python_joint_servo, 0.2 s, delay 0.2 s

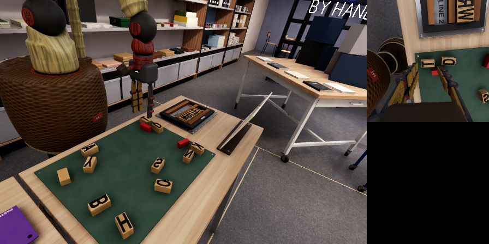R joints 4 0 40 111 0 28 -75, 447 -27 67, 1 0 -100, 95 -32 1, 51. Torso joints 255. Base. Camera 745 -567 411, -21 82 -53, 94 32 12
arm.servo_j([0.068, 0.002, 0.701, 1.937, 0.005, 0.492, -1.316])
arm.gripper.move(0.051)
torso.move(0.255)
base.move(0.000, 0.000, 0.000)

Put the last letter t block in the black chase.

arm.servo_j([0.062, 0.046, 0.730, 1.917, -0.017, 0.442, -1.291])
